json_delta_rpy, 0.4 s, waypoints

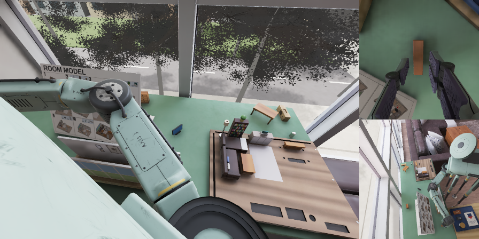R 137 621 63, 0 0 -100, -86 51 0, 34. Base. Head 34 48. Camera 221 44 515, 55 37 -74, 56 -83 0

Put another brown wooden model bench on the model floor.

{"arm": {"position": {"x": 1.5, "y": -0.8, "z": -25.3}, "rotation": {"roll": 0.1, "pitch": 0.0, "yaw": 0.0}}, "base": {"forward": -0.1, "left": -0.1, "turn_left": 0.0}, "head": {"pan": -0.2, "tilt": 0.0}}
